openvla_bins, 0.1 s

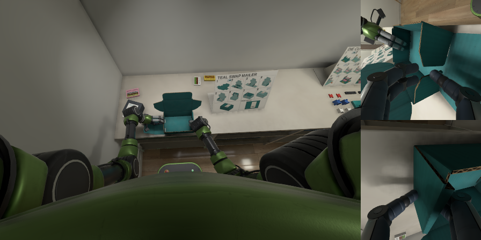R 93 19 1012, -34 -1 94, -94 9 -34, 5, tips 0 -12 143, 12 11 145, -12 10 145. L -128 14 977, 86 13 49, -50 37 78, 18, tips 0 24 145, 12 -12 143, -12 -10 142. Base. Camera 978, 0 -39 -92

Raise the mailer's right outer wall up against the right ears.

128 128 128 128 128 128 0 128 128 128 128 128 128 128 128 128 130 124 125 128 115 133 46 128 127 128 128 126 129 128 125 129 128 128 128
